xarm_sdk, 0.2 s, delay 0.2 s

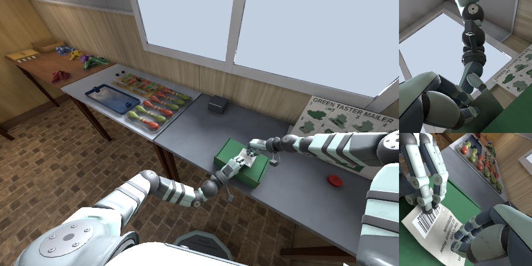R 548 -155 103, -3 9 -100, 56 82 6, 3, tips 12 31 104, 18 47 106, 4 47 105, -11 47 102. L 489 -119 111, 71 -60 -37, -29 23 -93, 0, tips 13 -33 104, 18 -42 105, 3 -41 105, -10 -38 102. Base. Camera 132 17 696, 64 13 -76, 21 -98 0
right.set_servo_cartesian([548.5, -155.0, 102.9, 176.6, -4.1, 145.8])
right.set_gripper_position(31)
right.move_thumb(12.3, 31.4, 104.4)
right.move_index(17.6, 46.8, 105.6)
right.move_middle(3.5, 47.1, 105.1)
right.move_ring(-10.7, 47.5, 101.9)
left.set_servo_cartesian([488.9, -119.4, 111.2, -111.6, -0.5, -130.1])
left.set_gripper_position(0)
left.move_thumb(13.3, -33.5, 103.8)
left.move_index(17.5, -42.5, 105.4)
left.move_middle(2.7, -40.7, 104.7)
left.move_ring(-10.2, -38.1, 102.0)
base.move(0.0, 0.0, 0.0)

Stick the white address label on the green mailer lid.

right.set_servo_cartesian([549.8, -150.7, 86.5, 176.5, -4.0, 145.9])
right.set_gripper_position(30)
right.move_thumb(12.7, 31.2, 104.3)
right.move_index(17.6, 47.7, 106.1)
right.move_middle(3.7, 47.6, 105.4)
right.move_ring(-10.7, 48.0, 101.9)
left.set_servo_cartesian([487.8, -120.6, 110.5, -111.6, -0.5, -130.2])
left.move_thumb(15.1, -45.5, 99.0)
left.move_index(16.9, -35.7, 102.8)
left.move_middle(3.5, -36.4, 102.3)
left.move_ring(-10.2, -37.9, 102.0)
